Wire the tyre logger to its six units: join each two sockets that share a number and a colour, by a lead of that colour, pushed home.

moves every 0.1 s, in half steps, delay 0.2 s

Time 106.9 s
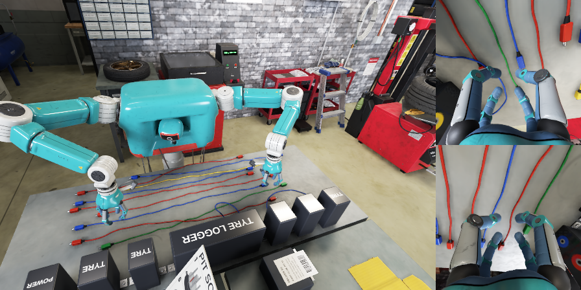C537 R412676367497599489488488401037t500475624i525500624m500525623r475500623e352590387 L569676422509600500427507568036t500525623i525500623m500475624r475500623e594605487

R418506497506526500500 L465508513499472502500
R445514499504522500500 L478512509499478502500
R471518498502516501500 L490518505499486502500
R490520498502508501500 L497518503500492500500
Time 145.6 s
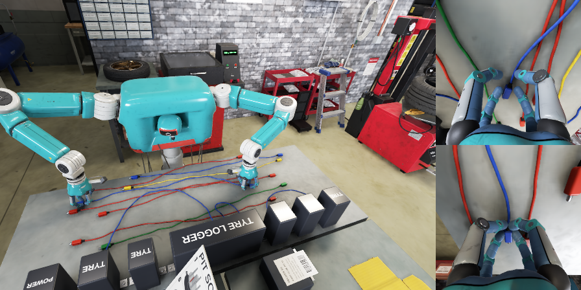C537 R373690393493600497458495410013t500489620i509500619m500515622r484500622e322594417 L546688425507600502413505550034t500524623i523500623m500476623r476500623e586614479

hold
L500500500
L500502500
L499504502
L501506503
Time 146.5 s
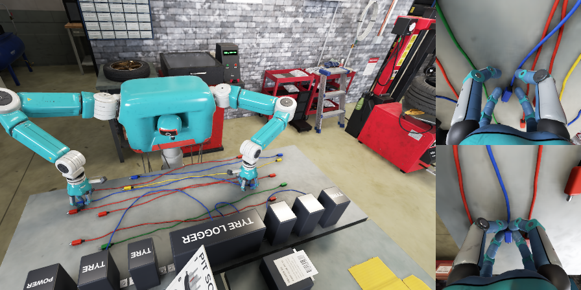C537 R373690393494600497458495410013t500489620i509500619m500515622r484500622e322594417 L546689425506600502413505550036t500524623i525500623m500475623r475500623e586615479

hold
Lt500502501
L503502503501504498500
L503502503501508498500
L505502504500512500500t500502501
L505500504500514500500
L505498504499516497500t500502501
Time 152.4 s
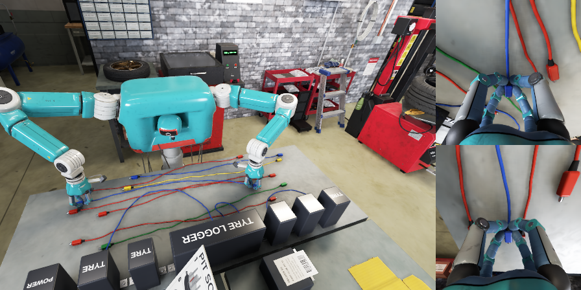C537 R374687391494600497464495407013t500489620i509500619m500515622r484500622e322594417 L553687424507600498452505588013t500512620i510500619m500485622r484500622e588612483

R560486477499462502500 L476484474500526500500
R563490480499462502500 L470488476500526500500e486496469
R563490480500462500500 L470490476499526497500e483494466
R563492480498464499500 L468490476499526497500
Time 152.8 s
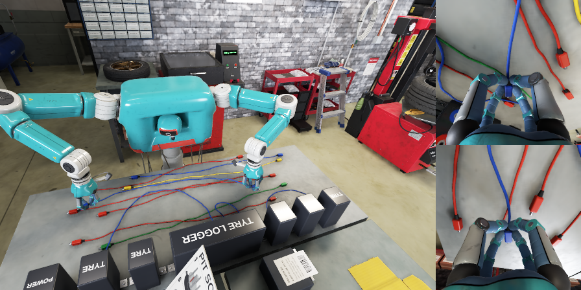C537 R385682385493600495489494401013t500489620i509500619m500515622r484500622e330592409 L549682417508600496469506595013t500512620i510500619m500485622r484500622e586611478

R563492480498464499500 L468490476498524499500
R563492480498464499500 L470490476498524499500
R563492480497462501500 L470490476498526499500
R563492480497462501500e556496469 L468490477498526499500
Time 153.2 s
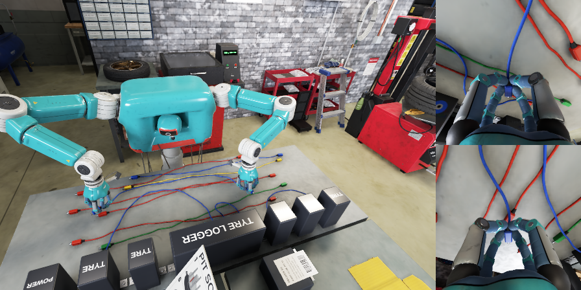C537 R398681380494600492517493402013t500489620i509500619m500515622r484500622e341592400 L543681412508600494487507599013t500512620i510500619m500485622r484500622e582611471

R562490482500464500500e556494474 L468492477498526499500
R562490482500464500500 L470492476498526499500
R561492480498464499500 L470490476496524499500
R561492480498464499500 L470492476496524499500
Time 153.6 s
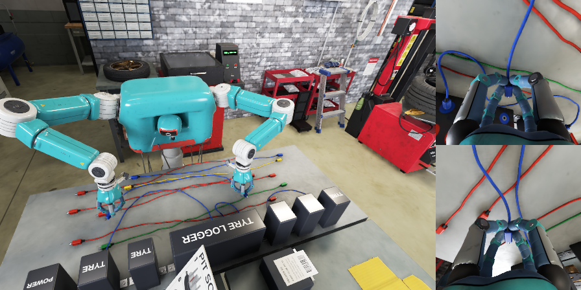C537 R412680376496599490543493410013t500489620i509500619m500515622r484500622e352591393 L536680406507599492507508599013t500512620i510500619m500485622r484500622e579611465

R562492482498462499500 L471494474499526497500
R563492480498462499500 L472494473499526497500
R561494478498464499500 L475498469498526499500
R561498473498464499500 L482506461498524499500
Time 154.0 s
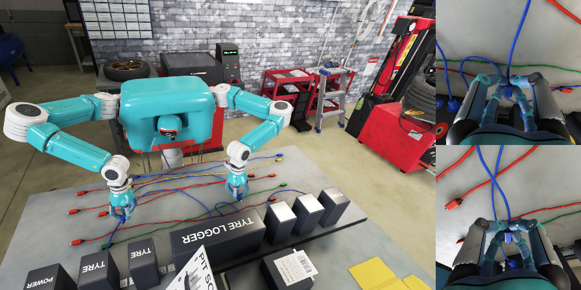C537 R426678371499599488566492426013t500489620i509500619m500515622r484500622e363592389 L530678401507599489525509596013t500512620i510500619m500485622r484500622e575612460

R559506468498464499500 L492514457498520499500
R545516459498472499500 L503518456498514499500
R530524453498482499500e538524490 L510516461
R518520458498490499500 L512510468500502500500
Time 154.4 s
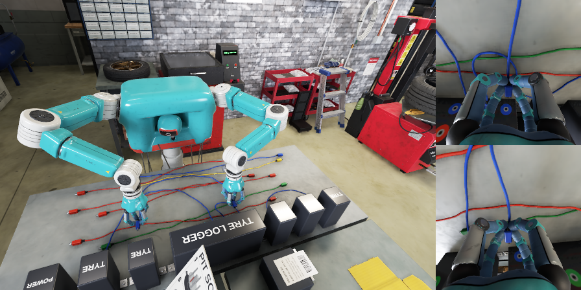C537 R439679365503599487584491446013t500489620i509500619m500515622r484500622e374595386 L526680392505599487542509590013t500512620i510500619m500485622r484500622e570614454

R512510466499494497500 L509502476
R509502476 L506498485
R506498485 L503496491
R503496491 L502498494
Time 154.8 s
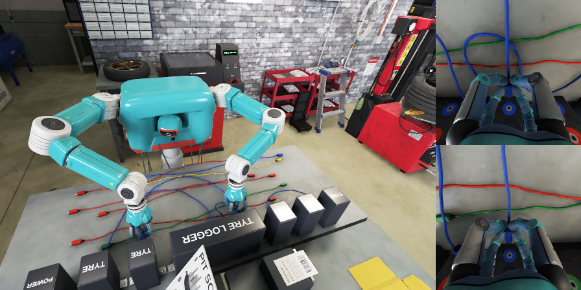C537 R444683356504599487589490455013t500489620i509500619m500515622r484500622e380600384 L528683385505599487545509589013t500512620i510500619m500485622r484500622e567616451

R502496494 L501498496
hold
hold
R499498502499500502500 L499496502
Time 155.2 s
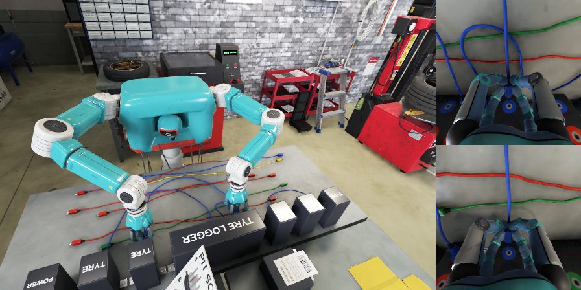C537 R445683353505599487589490455013t500489620i509500619m500515622r484500622e381601384 L529683383505599487545509589013t500512620i510500619m500485622r484500622e566617450

hold
R500496500500500500500
hold
R501496498 L500496500
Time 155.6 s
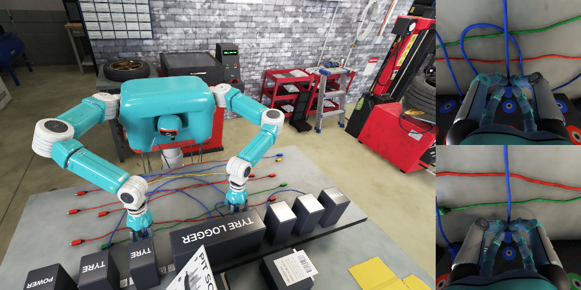C537 R445683353504599487589491455013t500489620i509500619m500515622r484500622e382601384 L529683383505599487545509589013t500512620i510500619m500485622r484500622e566617450

R505498487 L505498487498498499500e492496493
R510498472502498501500 L508500473496494499500
R511498466 L510500467496494499500
R509498469 L509500469496494500500
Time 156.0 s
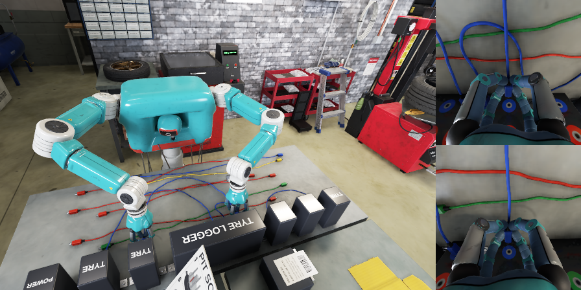C537 R446683351504599487589490455013t500489620i509500619m500515622r484500622e382602384 L529683382505599487544510589013t500512620i510500619m500485622r484500622e565616450

R508496479 L508496479
R507496488 L505496487498498499500
R503496491 L503496491
R501498492 L503498492
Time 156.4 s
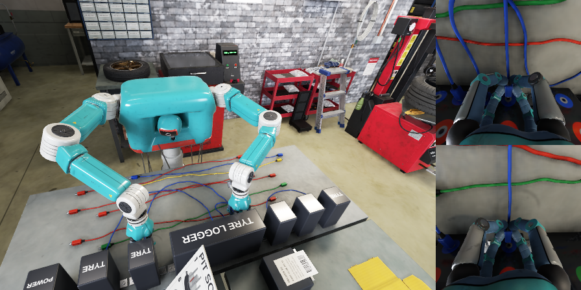C537 R448683345504599488589491456013t500489620i509500619m500515622r484500622e386605383 L531684375505599485540512591013t500512620i510500619m500485622r484500622e562617447

R502496490t500505498i492500496m500485493r516500492 L503496491
R504496489t500507497i490500495m500483492r518500491 L505498491
Rt500508496i489500493m500481490r520500489 L505498493
Rt500509495i487500492m500480489r521500488
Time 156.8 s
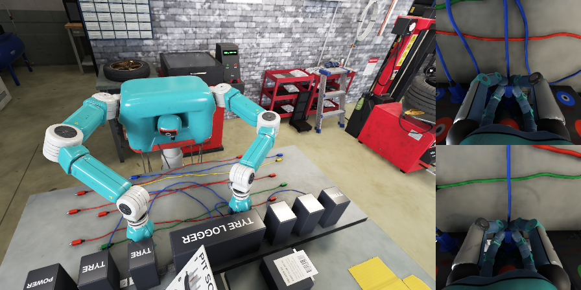C537 R448683343504599488589491456013t500489620i509500619m500515622r484500622e388606383 L532683374506599485540512591013t500512620i510500619m500485622r484500622e561618446

Rr522500488 Lt500492496
hold
R503496492t500511493i483500489m500476485r526500484 L504496495498500499500t500489493i484500490m500524485r524500485
R503494491491500497500t500519486i472500477m500465472r536500471 L505496491491500497500t500479485i472500477m500536471r536500471
R504494489484500492500t500521483i470500472m500462467r539500466 L507496488485500494500t500475480i467500468m500540461r541500461
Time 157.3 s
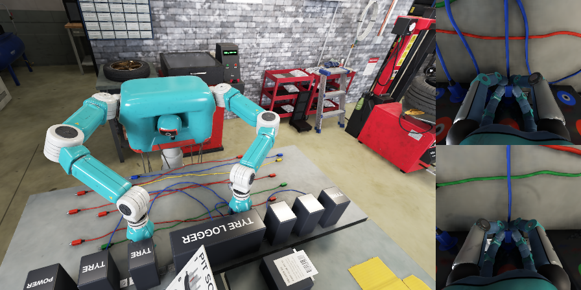C537 R448683343504599488589491456011t500491620i509500620m500515622r485500623e388606383 L532684373506599485540512591013t500512620i510500619m500485622r484500622e560618446

R504490482484500492500t500520484i470500472 L508494484487500495500t500475480i467500468m500541460r542500460
R507488475489500496500 L510492478491500497500t500475479i468500469m500541459r542500459
R506490477492500497500t500520484i469500471m500461465r540500464 L509492480492500497500
R508490477m500461464r540500463 L510492478
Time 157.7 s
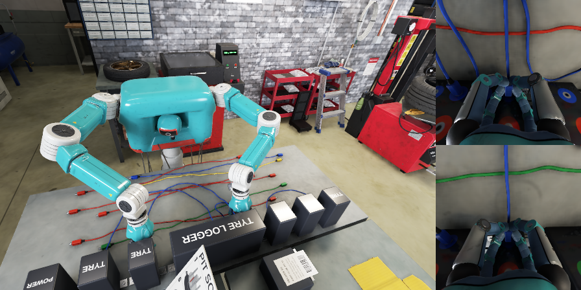C537 R449683342507598481589485457009t500493618i508500619m500515622r485500623e386605383 L533684372508597478541516590011t500510619i507500617m500485622r484500622e562618447

hold
hold
R505494487e502488501 L507494488
R501496496 L501496498
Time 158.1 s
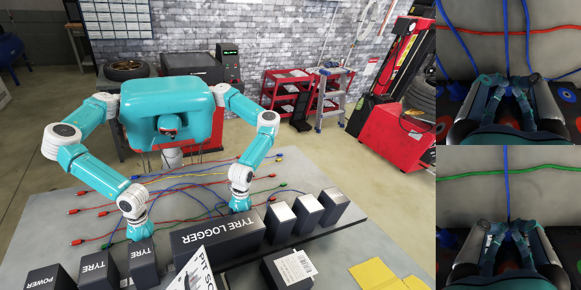C537 R449683342507598481589485457008t500493618i508500619m500515623r485500623e386605383 L533684372509597478542517589011t500510619i507500617m500485622r484500622e561618447

R499498502 L499498502
R499498504 L499498504
Ri470500472m500461465r540500464
Rt500515489i475500479m500466473r535500472 L499496504
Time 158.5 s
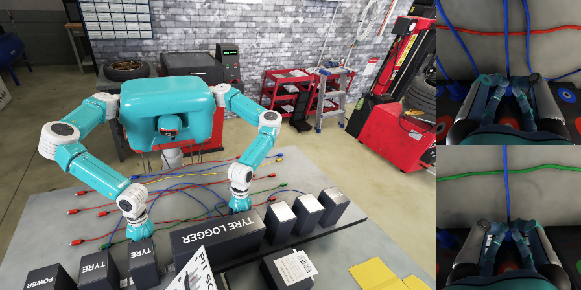C537 R449683342508597479589484457008t500493618i508500619m500515623r485500623e385603383 L533684372509597476541518589011t500510619i507500617m500485622r484500622e563618448

Rt500512492i479500484m500470479r531500478
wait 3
R500496504
hold
Rt500514491i477500482m500468477r533500476
Rt500516488i474500478m500466472r536500471
Rt500518486i471500474m500463468r538500467
Rt500519485i470500473m500462467r539500466
Rt500516488i473500477m500465471r536500470 Lt500478483i471500474m500538464r539500464
Rt500504496i488500491m500480486r521500486 Lt500491494i486500491m500523483r525500483
Rt500488503i509500502m500501498r499500498 Lt500508502i508500503m500500498r501500498
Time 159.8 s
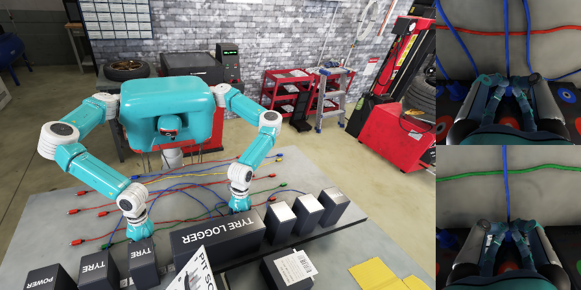C537 R449683342508597478589483457008t500493619i508500619m500515623r485500623e385603384 L533684372509597476541519589011t500510619i507500617m500485622r484500622e563618448

Rt500483505i517500504m500510500r491500500 L499496504t500514504i517500506m500490501r491500501
Rt500481506i520500505m500511501r490500501 Lt500515504i520500506m500488501r490500501
Rt500488503m500511501r490500501 Lm500489501r490500501
Rt500497501i506500501m500504501r495500501 Lt500503501i506500501m500495501r496500500
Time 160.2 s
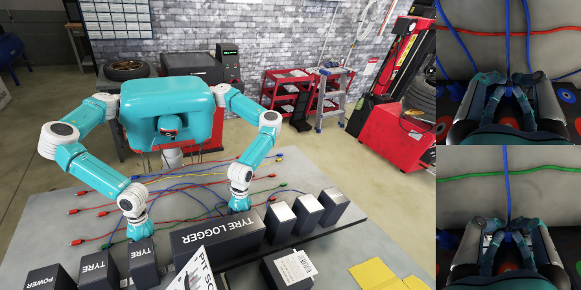C537 R449683343508597479589483457025t500481622i517500621m500520622r480500623e385603383 L532684373509597476541518589025t500519622i516500621m500481622r480500623e563618448

Rt500501500i501500500r499500500 Li500500499m500499500
Ri498500499m500498500 Li498500500m500501500r501500500
Rr502500500 Li499500500r501500500
R497496503i499500500m500499500 L499496504m500501500
R495492507 L498494506m500501500
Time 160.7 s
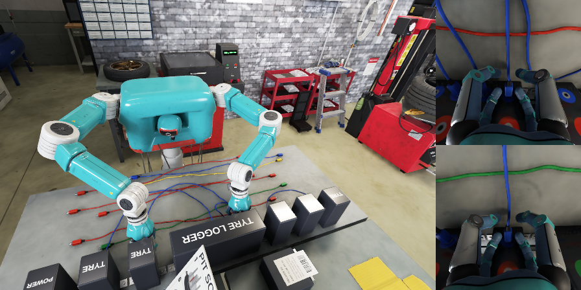C537 R449683342508597478589483457037t500475624i525500623m500525623r474500623e385603384 L532684373509596475541519589038t500525624i525500623m500474623r474500623e563618448

L498492506
R500494504
L499496502
hold
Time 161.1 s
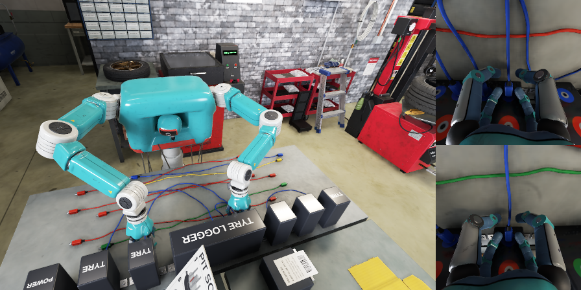C537 R448682343508597478589483457036t500475624i525500623m500525623r475500624e384602384 L532683373509596475541519589037t500525624i525500623m500475623r475500623e563617448

hold
R499494502 L499492502
R499484502e490510498 L499482502e501500503
R499468502e484510498 L499468502e500498504
R497456501e483502500 L499458502e500492506
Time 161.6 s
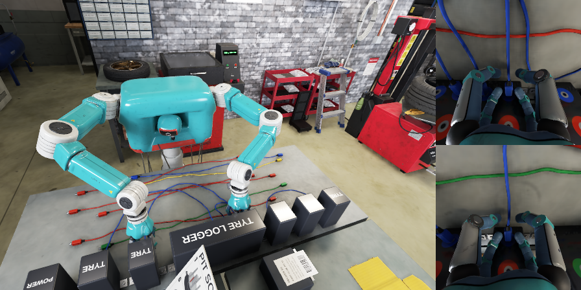C537 R449682343508597478589483457036t500475624i525500623m500525623r476500624e384602384 L532683373509596475541519589037t500525624i525500623m500475623r475500623e564617448

R499446502e487494501 L499448502e498486506
R499446502e490488503 L499446502e498480506
R499452502e495482502 L500452500e497474503
R499460502e497482501 L499460502e497476503
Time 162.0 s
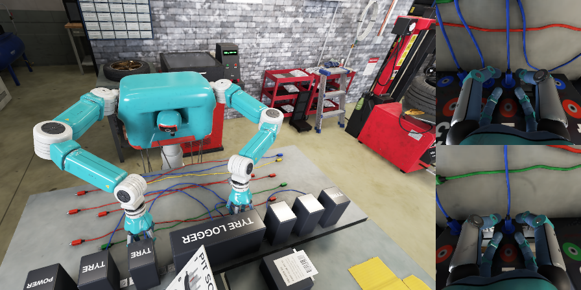C537 R449674343508597478589483457036t500475624i525500623m500525623r476500624e381603383 L532674373509596475541519589037t500525624i525500623m500475623r475500623e564615450

R499460502e497482501 L499462502e497476503
R499458502e497480501 L499458502e497474503
R499458502e499478502 L499456502e497474503
R499458502e499478502 L499456502e497474503
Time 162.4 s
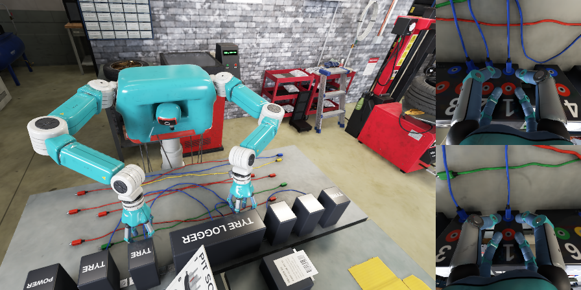C537 R448665343508597478589483457036t500475624i525500623m500525623r476500624e380599384 L532665373509597475541519589037t500525624i525500623m500475623r475500623e563609450

R500458500e499478502 L499458502e497474503
R499460502e499480502 L499460502e497476503
R499460502e499482502 L500460500e495476502
R499458502e499484504 L501458503e495476502
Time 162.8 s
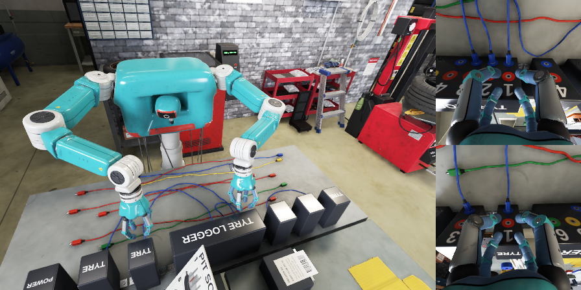C537 R448656343508597478589483457036t500475624i525500623m500525623r476500624e379594384 L532657374509597476541519589037t500525624i525500623m500475623r475500623e562604451

R499460502e500484504 L499460502e494478504
R499472502e500494504 L499472502e493486502
R499486502e500508504 L499486502e495502502
Re501514503
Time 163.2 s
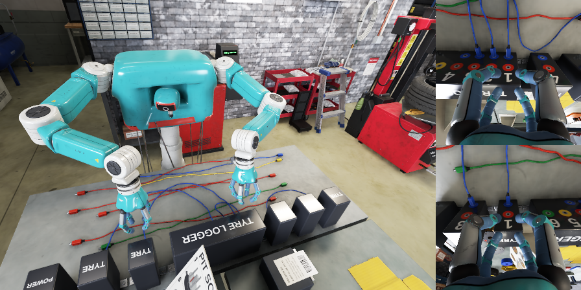C537 R448648343508597478589483457036t500475624i525500623m500525623r476500624e379590385 L532648373509597476541519589037t500525624i525500623m500475623r475500623e561598451

hold
hold
hold
R493500519500508500500 L511502523500490500500
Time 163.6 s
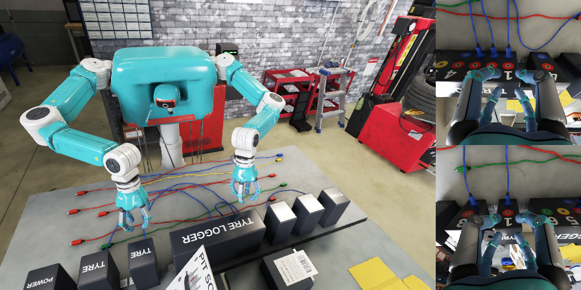C537 R449647343508597478589483457036t500475624i525500623m500525623r476500624e379591386 L532647373509597476541518589037t500525624i525500623m500475623r475500623e560599452

R488508538502518501500 L525508548502482501500
R480514559502528501500 L539514574504472501500
R477518573504534501500 L545518587503466503500
R474520578504536501500 L548522595503464503500
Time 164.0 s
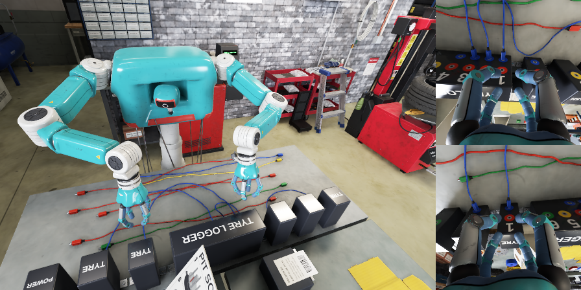C537 R447648348506598479585484449036t500475624i525500623m500525623r476500624e377592386 L536649380511597477533518593037t500525624i525500623m500475623r475500623e564600455

R475520578504536501500 L550522595503464503500
R475520578504536500500 L550522595506464502500
R475522578504536500500e480518508 L550522595505464504500
R476522576504538500500 L548520595503464503500
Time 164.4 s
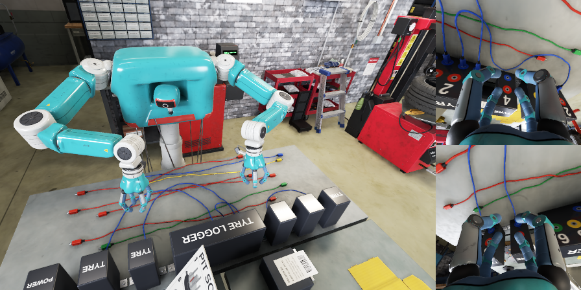C537 R441653365500598480568486428036t500475624i525500623m500525623r476500624e371596387 L546654400514597483507516598037t500525624i525500623m500475623r475500623e575604470

R476522576504538500500 L551520593503464503500
R475522578504536500500 L551522593503464503500
R474520578503536499500 L549522593502464505500
R474522578503538499500 L548522595502464505500
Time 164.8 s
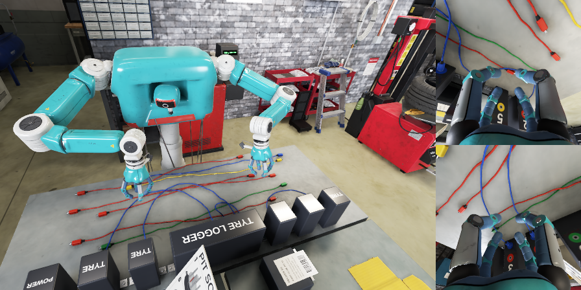C537 R436659381495599484546488412036t500475624i525500623m500525623r476500624e367601389 L557659420515598489480514597037t500525624i525500623m500475623r475500623e584605487

R476522576504538500500 L550520595503464503500
R476522576504536500500 L551520593502464505500
R476522576503536497500 L551522593502464505500
R475522578503536497500 L548522595502464505500
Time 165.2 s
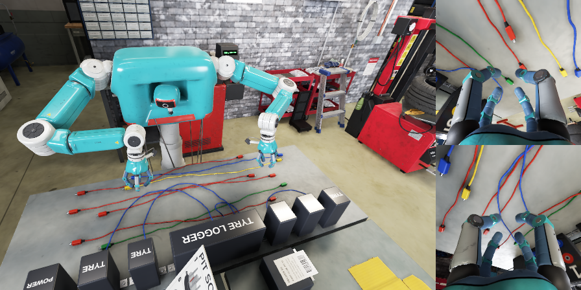C537 R431664398492599488521490403036t500475624i525500623m500525623r476500624e364609393 L568665440514599495454511588037t500525624i525500623m500475623r475500623e589602507

R475522578503538497500 L548522595500464504500
R476522576503538497500e488540526 L551522593500464504500e499434568
R476522576503536497500e488538527 L551522593500464504500
R474522576501536498500e490528522 L552520591500464504500
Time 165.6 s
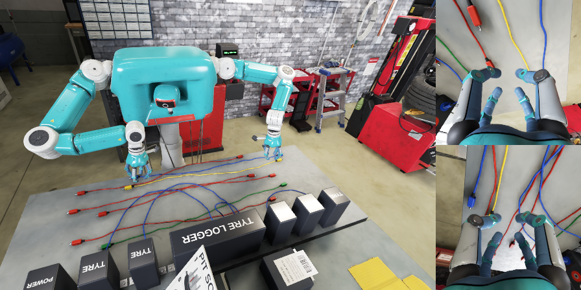C537 R425670415492599493494492401036t500475624i525500623m500525623r476500624e361618398 L579670461511599499431508572037t500525624i525500623m500475623r475500623e590593525

R475524574501536498500e490526522 L549522588499464504500
R481526557501530496500e488528526 L540524572499470504500
R487526540503522499500 L526526550499478504500
R494524521503516499500 L514526524499486502500
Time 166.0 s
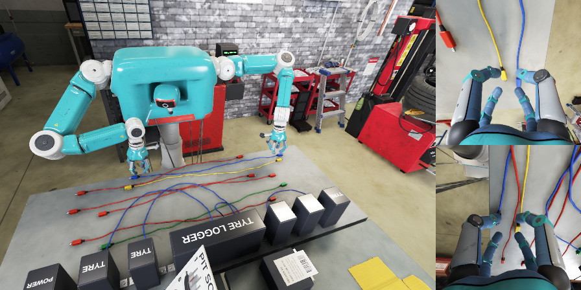C537 R420675430493600496468494405036t500475624i525500623m500525623r476500624e359625403 L589675480508600501414506551037t500525624i525500623m500475623r475500623e588578536

R497522508501510498500 L505524510502490501500
R499516502 L499516502
R500508500500502500500 L500506500500498500500
R500502500
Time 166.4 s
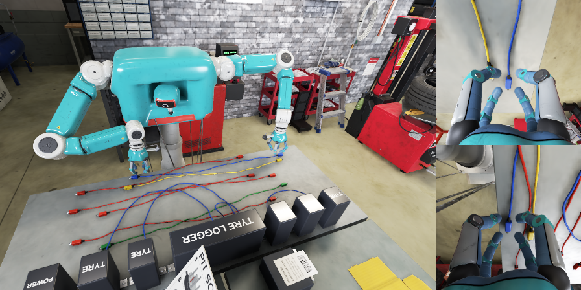C537 R419681434494600498458495409036t500475624i525500623m500525623r476500624e356629408 L592681485506600502410505542037t500525624i525500623m500475623r475500623e588578538

L500500500
hold
hold
hold
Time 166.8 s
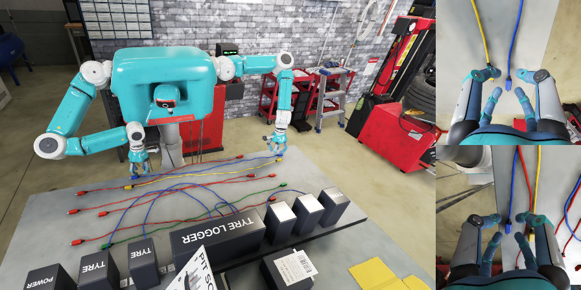C537 R419681434493600498458495409036t500475624i525500623m500525623r476500624e356630408 L592682485506600502409505542037t500525624i525500623m500475623r475500623e588579538

hold
R500498500
R501498498
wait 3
R492508497500506500500 L509508505500504500500
R489520494500510500500 L516520508500508500500
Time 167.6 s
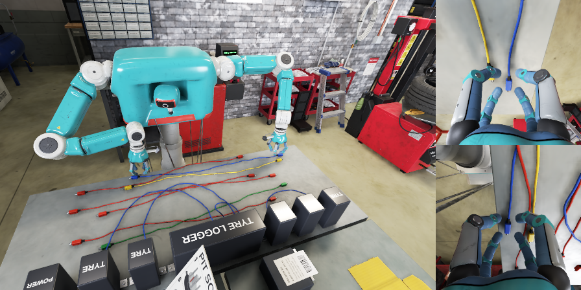C537 R419681434493600498458495409036t500475624i525500623m500525623r476500624e356630408 L592682485506600502409505542037t500525624i525500623m500475623r475500623e588580538

R489522494500510500500 L514524509500508500500
R493522495500508500500 L511520506500506500500
R496520499 L505518504
R498518499 L500516500
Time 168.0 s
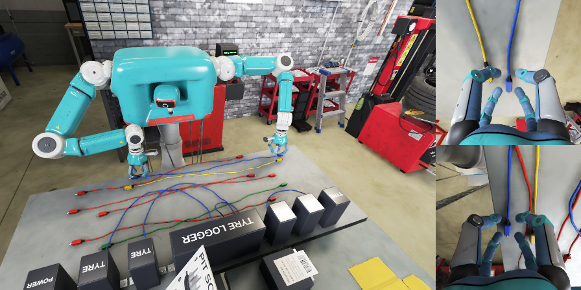C537 R418685433493600498453495412036t500475624i525500623m500525623r476500624e353630410 L594686486506600502411505546037t500525624i525500623m500475623r475500623e588582538

R500514500 L500512500
R499510502 L500508500
R499506502 L499504502
R500502500 L499502502
